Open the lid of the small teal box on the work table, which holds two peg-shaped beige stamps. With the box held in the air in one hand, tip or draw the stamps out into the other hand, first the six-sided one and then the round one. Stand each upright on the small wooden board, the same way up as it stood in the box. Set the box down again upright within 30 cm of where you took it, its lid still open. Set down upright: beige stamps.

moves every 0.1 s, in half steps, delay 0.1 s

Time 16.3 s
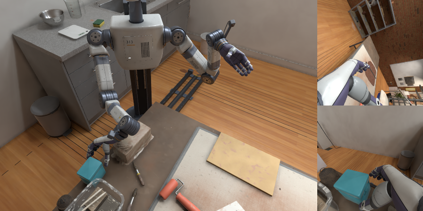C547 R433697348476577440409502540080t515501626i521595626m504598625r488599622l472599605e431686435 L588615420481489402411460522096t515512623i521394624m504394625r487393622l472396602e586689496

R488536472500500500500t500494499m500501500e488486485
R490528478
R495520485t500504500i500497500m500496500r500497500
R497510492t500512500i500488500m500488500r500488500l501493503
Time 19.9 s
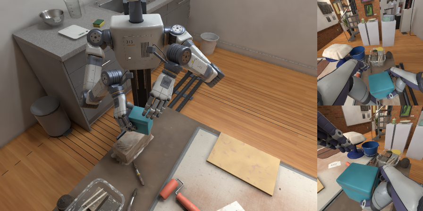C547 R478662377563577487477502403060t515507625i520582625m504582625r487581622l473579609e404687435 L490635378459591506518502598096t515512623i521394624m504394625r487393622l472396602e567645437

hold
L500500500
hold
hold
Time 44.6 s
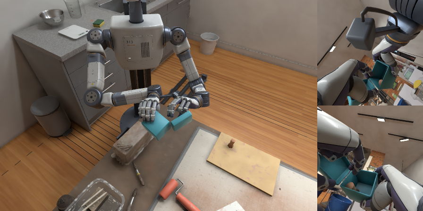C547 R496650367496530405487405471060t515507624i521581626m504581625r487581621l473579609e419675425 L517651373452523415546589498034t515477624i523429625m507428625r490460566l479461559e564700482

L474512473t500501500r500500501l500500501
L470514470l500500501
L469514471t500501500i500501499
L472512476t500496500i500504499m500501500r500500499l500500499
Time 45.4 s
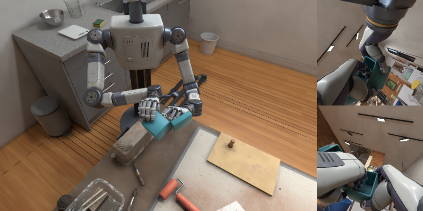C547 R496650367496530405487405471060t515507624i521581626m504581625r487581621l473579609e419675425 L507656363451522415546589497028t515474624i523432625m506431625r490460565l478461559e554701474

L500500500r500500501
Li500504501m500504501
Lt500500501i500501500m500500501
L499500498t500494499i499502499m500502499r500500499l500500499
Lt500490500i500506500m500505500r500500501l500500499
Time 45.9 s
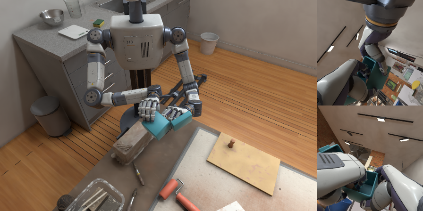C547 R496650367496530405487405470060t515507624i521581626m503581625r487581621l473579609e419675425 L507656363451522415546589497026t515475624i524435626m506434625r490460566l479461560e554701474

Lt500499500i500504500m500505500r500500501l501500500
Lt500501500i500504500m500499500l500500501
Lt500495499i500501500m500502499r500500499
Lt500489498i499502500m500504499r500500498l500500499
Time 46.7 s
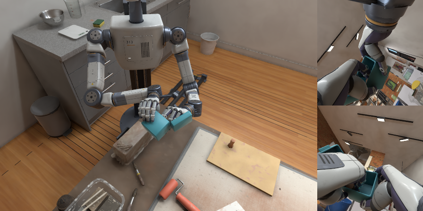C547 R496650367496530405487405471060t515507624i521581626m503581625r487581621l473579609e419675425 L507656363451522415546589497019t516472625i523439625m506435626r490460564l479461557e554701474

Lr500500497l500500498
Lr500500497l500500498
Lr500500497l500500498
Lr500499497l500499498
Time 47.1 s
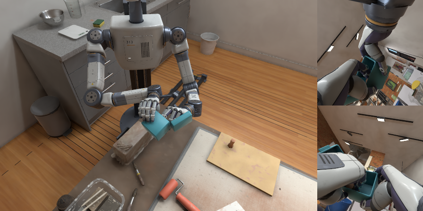C547 R496650367496530405487405471060t515507624i521581626m503581625r487581621l473579609e419675425 L507656363451522415546589497019t515472625i524439625m506435626r490460560l479461555e554701474

Ll500499498
hold
Lr500499499l500499499
Ll500499499
Lr499499499l500499499
Lr499499499l500499499
Lr500498499
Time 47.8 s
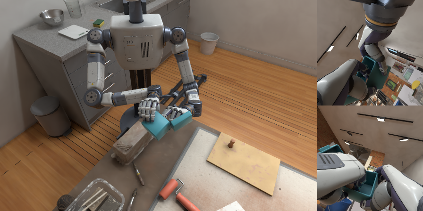C547 R496650367496530405487405471060t515507624i521581626m503581625r487581621l473579609e419675425 L507656363451522415546589497019t515472625i524439625m506435626r490458556l478458551e554701474

hold
Lr500499500
Li500504499
hold
hold
Li499503499
hold
hold
hold
hold
Lt499489497
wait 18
L497500499
hold
L497500499
Lt500488497
hold
hold
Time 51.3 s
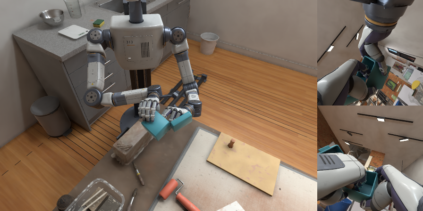C547 R495650367496530405487405471060t515507624i520581626m503581625r487581621l473579609e419675425 L507656363451522415546589497019t515472625i524439625m506435626r490457556l478458551e553701473

L503498501
L506498506
Rt501546489m502486497r500492499 L513494512
L519492519e526496514
L522490522500500500500t500489497m499507497e529496515
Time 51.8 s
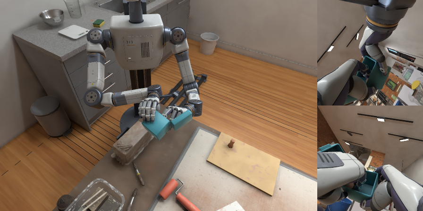C547 R496650367496530405487405471060t515507624i521581626m504581625r487581621l473579609e419675425 L507656364451522415546589497019t515471625i524439625m506435626r490457556l478458551e555701474

L522490520
L520490516m500508497
L518490515
Rt498547488 L517492513t498491498
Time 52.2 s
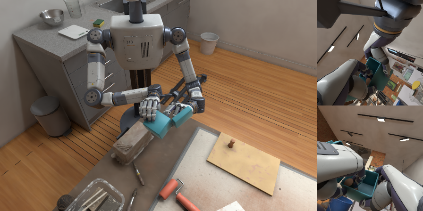C547 R496650367497530405487405470060t517507624i521581626m505581625r487580622l473579609e419675425 L511654368451522416546589497018t517470624i524439625m506434626r490457556l478458551e559701477

L517492513
L517490513t497491497
L516486516t497491497
L513484514t498491498i500502500m499506498
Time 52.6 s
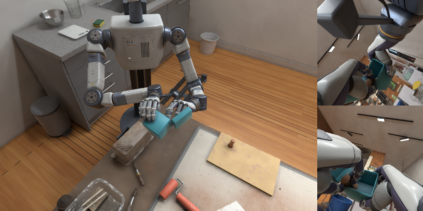C547 R496650367497530405486405470060t516507624i521581626m505581625r487580622l473579609e419675425 L514653370451522416546589497015t516469624i524441625m506436625r490457556l478458551e561701479

L508490512m499507497
L504494505t500492498
L501498502
hold
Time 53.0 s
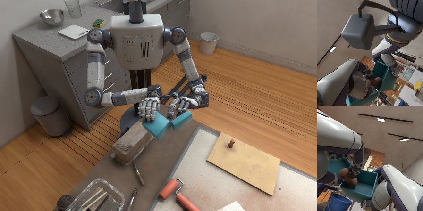C547 R496650367496530405487405471060t513507624i521581626m505582625r487581621l473579609e419675425 L516650373451522415546589497014t514468624i524441625m506436625r490457556l478458551e564700480

Rt502546489
hold
L505496507
L512490517
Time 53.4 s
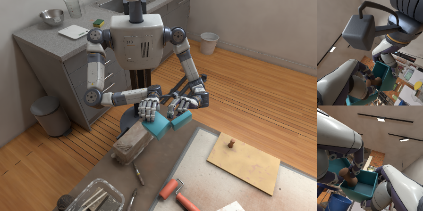C547 R496650367496530405487405471060t513507624i521581626m505582625r487581621l473579609e419675425 L516650373451522415546589497014t514468624i524442625m506436625r490457556l478458551e564700480

Rt503546489 L524482532504498499500
L534474548511496494500
R490502497501504496500 L541470556521494488500
R476508491504510486500 L543472557532492482500
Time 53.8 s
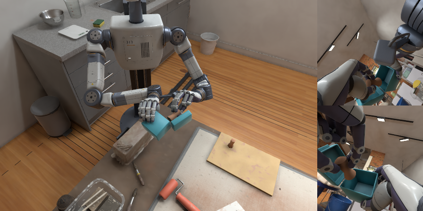C547 R495650367496530405486405471060t513507624i521581626m505582625r487581621l473579609e418675425 L522646380454528416548588503014t514468624i524442625m506436625r490457556l478458551e572697485

R463512485505516477500 L545476550537488479500
R445518477507524466500t504547489m500486496 L555494523543486477500
R427522468508532457500e509520514 L569516491548484475500
R414530460512536449500e509518514 L584538460554480473500
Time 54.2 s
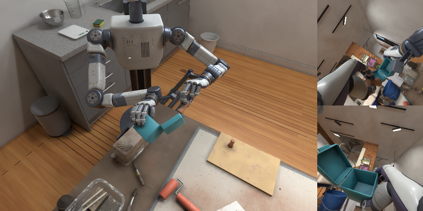C547 R486653363489536407464411470060t514507624i521581626m505582625r487581621l473579609e419678427 L533645388468557424560574530014t514468624i524442625m506436625r490457556l478458551e598674494

R411530457511538447500e511516513 L591550445557480469500
R410530461511538447500e513514512 L590554441555482470500
R413528465512538449500e513510508 L584552443553482471500
R413528463512538449500e513504506 L586556443553482471500
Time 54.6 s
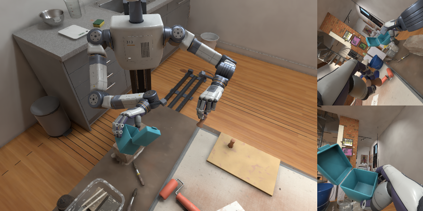C547 R467660355481549415428435478060t514507624i521581626m505582625r487581621l473579609e421682430 L552656378492586450566542562014t514468624i524442625m506436625r490457556l478458551e602661485

R410528459511538447500e511500502 L589558439555480468500
R410528459511538447500e510496499 L586558438555482468500
R413528463512538449500e511492494 L580558443551484470500
R411528463511538452500e507488491 L565566454540486475500
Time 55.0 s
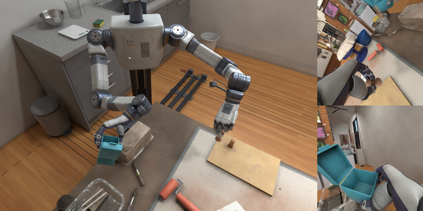C547 R448667347481563425405468497060t514507624i521581626m505582625r487581621l473579609e423682431 L571669367516598488561499579014t514468624i524442625m506436625r490457556l478458551e595654466

R413530463511536452500e504484488 L548576466529490481500
R431542471508532461500 L528584482518494490500
R455556482504528475500 L510584492
R478576491502524489500 L502574499499500498500
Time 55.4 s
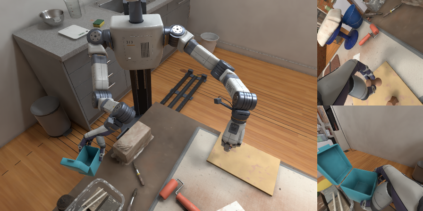C547 R432675341485573434402498521060t514507624i521581626m505582625r487581621l473579609e425680429 L581684362527596509555477581014t514468624i524442625m506436625r490457556l478458551e587650454

R490584495501522496500 L500558500
R495586498500518500500 L497538499
R495582498499516503500e506504504 L497522499
R495572498498514501500e501500502 L498508501
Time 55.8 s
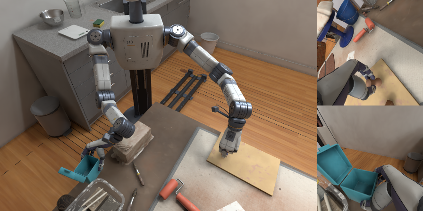C547 R430693340477574437406501535060t514507624i521581626m505582625r487581621l473579609e428681431 L581695361527596508555478581014t514468624i524442625m506436625r490457556l478458551e586656455

R497558499500510500500e497498499
R500542500
R500528500 L500500500t501493498i499502499
R500518500t504547489i500475494m500486496r501492499
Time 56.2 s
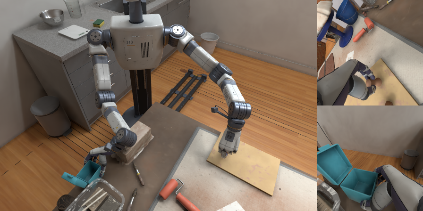C547 R429704339473574439409501541060t514507624i521581626m505582625r487581621l473579609e428681430 L581696361527596508555478581014t514468624i524442625m506436625r490457556l478458551e586657456

R500512500 L500500500
hold
hold
hold
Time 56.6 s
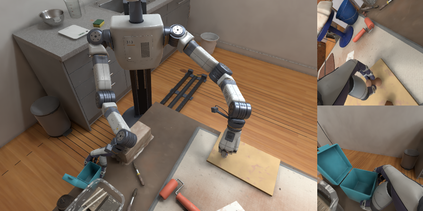C547 R429706339473574438409501540060t515507624i522581625m504581625r488581621l473579609e429682431 L581696362527596508555478581014t515468624i523442625m506436625r490457556l478458551e586657456

hold
L500504500
L500506500
L500510500
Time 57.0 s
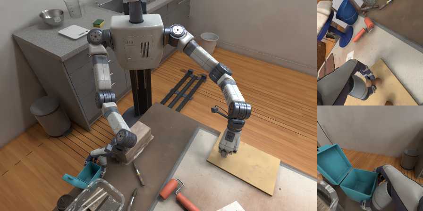C547 R429706339473574439409501540060t515507624i522581625m504581625r488581621l473579609e429682431 L581697362527596508555478581014t515468624i523442625m506436625r490457556l478458551e586657456

L499510498
R500500500 L500500500
hold
L502498499
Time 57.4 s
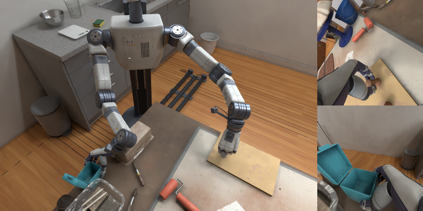C547 R429706339473574439409501540060t515507624i522581625m504581625r488581621l473579609e429682431 L581697362527596508555478581014t515469624i523442624m505437625r490457556l478458551e586657456

hold
hold
Lt499492498i500501500
Rt502536494i499481497m500489498r500494500 Lt499494498m500505498
Rt500512500i500493500m500496500r500498500 Lt500498500i500501500m500502500
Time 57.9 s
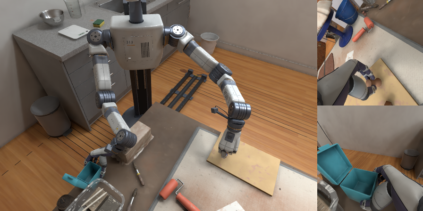C547 R429706339473574439409501540060t515507624i522581625m504581625r488581621l473579609e429682431 L581697362527596508555478581014t515468624i523442625m505437625r490457556l478458551e586657456

Rt500499500i500501500m500501500r500501500l500501500 Lt500501500i500499500m500499500
Rt500497500i500503500m500503500r500503500l500504500 Lt500503500i500497500m500497500
Rt500496500i500505500m500505500r500505500l500506500 Lt500505500i500494500m500495500
Rt500488499i500516500m500515500r500515500l500514498 Lt500509500i500488501m500491500r500502503l501502504
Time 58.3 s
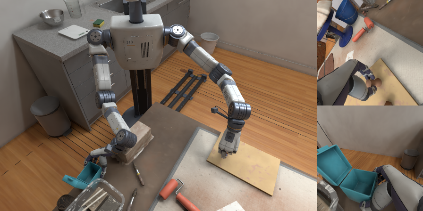C547 R429706339473574439409501540066t515503624i521584625m504584625r488583622l472582610e429682431 L581697362527596508555478581019t515471624i523440625m506434625r490457556l478458551e586657456

R500500500t500491500i500512500m500512500r500513500 Lt500507500m500494500r500503504l500501503
Rt500497500l500507498 Li500493500m501497500r500500505l501502506
Rr500502500l500504498 Lr500501503l500501503
Rt500503500 Lr500500502l500500503
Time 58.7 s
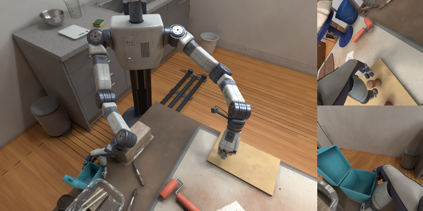C547 R429706339473574439409501540087t515495624i522597625m504597625r488597622l472594607e429682431 L581697362527596508555478581035t515478624i523429625m506427625r490459561l478460556e586657456

Rt500496500i499505500m500505500r500505500l500507497 Lr500500502l500500502
R502494506 L500492500r500500502
R504486511 L500482500t500506500i500493500m500494500r500500502
R509474520 L500462500t500507500i500492500m500493500r500500502l501500501
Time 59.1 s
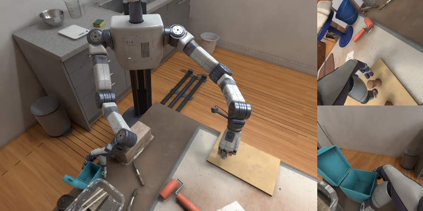C547 R429705340473574439409501541095t515492624i521602625m504601625r487602622l473599605e429682431 L581696361527596508555478581036t515479624i523428625m506427625r490459563l478461558e586657456

R512466528 L500446500r500500502
R514460533 L500424500
R514454535 L500410500
R518442540500494500500e526522525 L500404500
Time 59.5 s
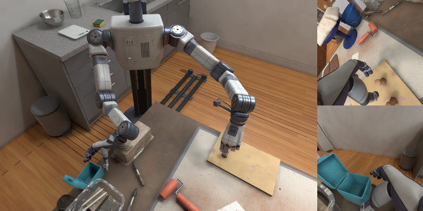C547 R432698346474574438409501540095t515492624i521602625m504601625r487602622l472600605e428684433 L581683361527596508555478581050t515485624i523421625m507421625r490459565l479461559e587653454

R520428546500486500500e545530539 L500412500
R519416548501478502500e544528540 L500440500
R516414545501474502500e531518529 L500470500
R511434532500480500500e521510518 L500490500
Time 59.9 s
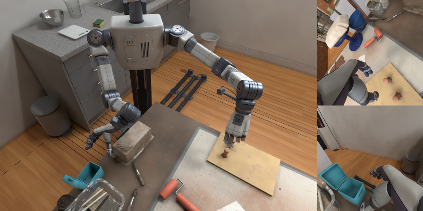C547 R436682355481574436404501529095t515492624i521602625m504601625r487602622l472600605e434689439 L581668362527596508555478581050t515486624i523420625m507421625r490459566l479460559e586645451

R507458519500486500500e512504509
R503480508 L500500500
hold
hold
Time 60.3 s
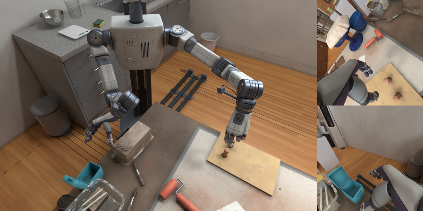C547 R437674359487575435402501520095t515492624i521602625m504601625r487602622l472600605e437691441 L581667362527596508555478581050t515486624i523420625m507421625r490459566l479460559e586644451

hold
hold
hold
hold
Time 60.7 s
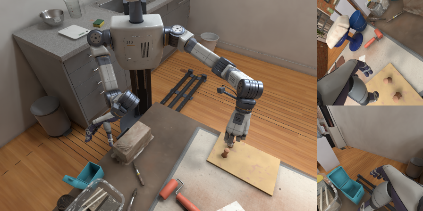C547 R437674359487575435402501521095t515492624i521602625m504601625r487602622l472600605e437691441 L581667362527596508555478581050t515486624i523420625m507421625r490459566l479460559e586644451

hold
hold
